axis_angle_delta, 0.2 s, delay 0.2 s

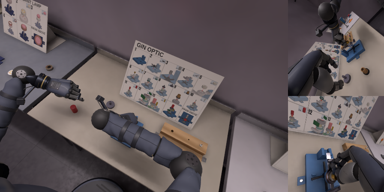R 457 66 976, 2 1 -100, 85 -52 1, 0, tips 17 48 119, 24 55 125, 5 48 121, -10 42 57, -22 41 52. L 409 325 1032, 38 -31 -87, -21 89 -41, 22, tips 15 -21 124, 15 -73 125, 7 -43 74, -10 -40 66, -22 -39 59. Camera 216 -89 1647, 53 22 -82, 53 -84 12

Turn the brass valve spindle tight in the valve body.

right position: 0.0 0.0 -0.1; gripper: 3.1; thumb: -0.4 -2.7 0.5; index: 0.1 1.4 0.1; middle: 0.1 1.7 0.4; ring: 0.0 -0.2 0.8; little: 0.0 -0.1 0.5
left position: 0.0 0.0 0.0; gripper: 2.2; thumb: 0.0 -0.1 0.0; index: 0.0 0.0 0.0; middle: 0.0 0.0 -0.1; ring: 0.0 0.0 0.0; little: 0.0 0.0 0.0
